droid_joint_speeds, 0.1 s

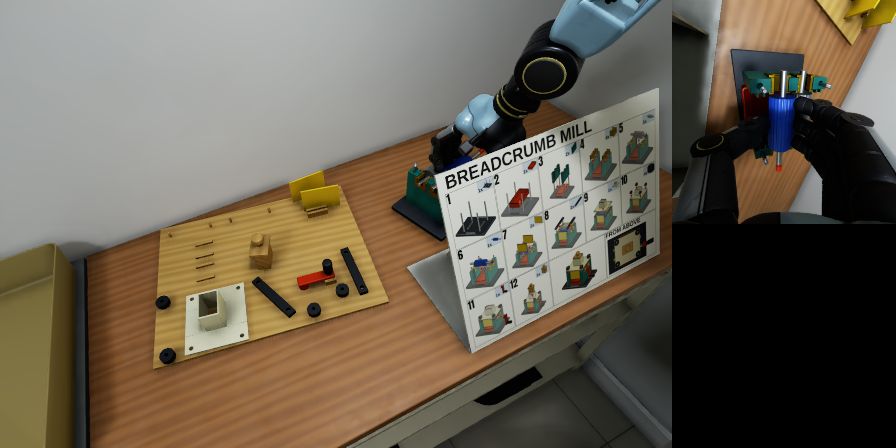R joints 42 40 26 122 -57 3 18, 674 -154 128, 39 10 -92, 89 23 40, 28, tips 0 -30 175, 30 21 177, 0 21 177, -30 22 177. Torso joints 625. Base. Camera 220 311 653, 62 -25 -74, -45 -89 -8

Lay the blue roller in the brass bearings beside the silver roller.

[-0.13, -0.01, -0.14, 0.01, 0.01, -0.08, 0.04, 0.91, 0.000, 0.000, 0.000, 0.000, 0.000, 0.000, 0.000, 0.000, 0.000, 0.000, 0.000, 0.000, 0.000, 0.000, 0.000, 0.00]
